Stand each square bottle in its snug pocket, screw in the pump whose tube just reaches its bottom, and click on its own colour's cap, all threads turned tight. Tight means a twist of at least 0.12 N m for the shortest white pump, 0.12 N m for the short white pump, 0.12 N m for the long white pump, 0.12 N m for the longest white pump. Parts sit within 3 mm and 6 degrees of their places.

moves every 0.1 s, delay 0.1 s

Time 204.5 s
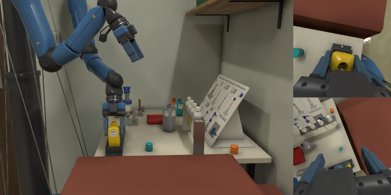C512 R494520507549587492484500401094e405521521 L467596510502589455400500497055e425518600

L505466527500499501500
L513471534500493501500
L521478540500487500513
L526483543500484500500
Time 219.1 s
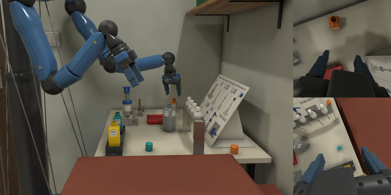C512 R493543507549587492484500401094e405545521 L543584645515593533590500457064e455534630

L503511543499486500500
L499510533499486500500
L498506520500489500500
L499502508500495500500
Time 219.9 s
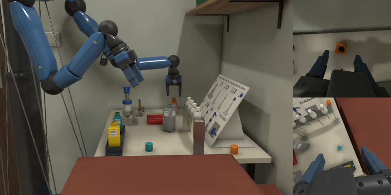C512 R493543507549587492484500401094e405545521 L544589663507594534598500480064e461529636

L500529512
L500532512
L502528511500500499486
L502525510
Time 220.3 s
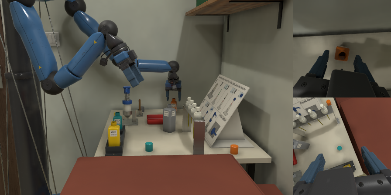C512 R493543507549587492484500401094e405545521 L544600668507594534598500480064e464527638

L501521507
L501511503
L500503501
hold
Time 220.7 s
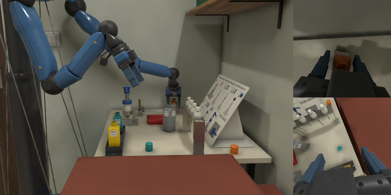C512 R493543507549587492484500401094e405545521 L545608670507594534598500480052e467524639

L499499500500500500485
hold
L500500500
hold
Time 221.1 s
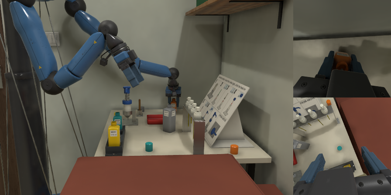C512 R493543507549587492484500401094e405545521 L545608670507594534598500480040e467524639

L500498500500500500495
L500489500
L500479500
L499472500
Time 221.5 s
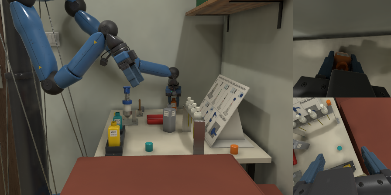C512 R494543507549587492484500401094e405545521 L545604670508594534598499480040e464526639

L499472500
L500482500
hold
hold
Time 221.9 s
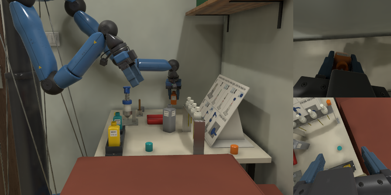C512 R493543507549587492484500401094e405545521 L545595670508594534598499480040e462528639

hold
hold
hold
R500498500 L499497500
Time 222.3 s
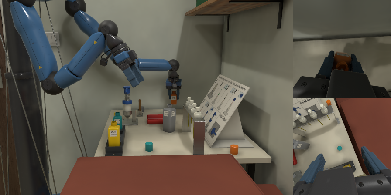C512 R493543507549587492484500401094e405545521 L545595670507594534598500480040e463528639

R500491500e500492500 L499491500e500492500
R500483500e499483500 L500484500e501482500
R500477500e500478500 L500477500e501478500
R499474500e503478500 L499474500e499480500
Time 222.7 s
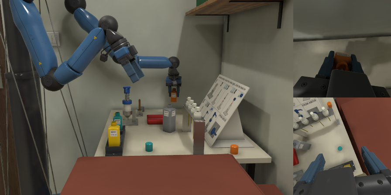C512 R494537507549587492484500401094e405538521 L545588670507594534598500480040e462522639

R499476500e502479500 L499476500e500480500
R500480500e500480500 L500479500e501479500
R500481500e499480500 L500480500e501479500
R500483500e497480501 L500483500e501479500
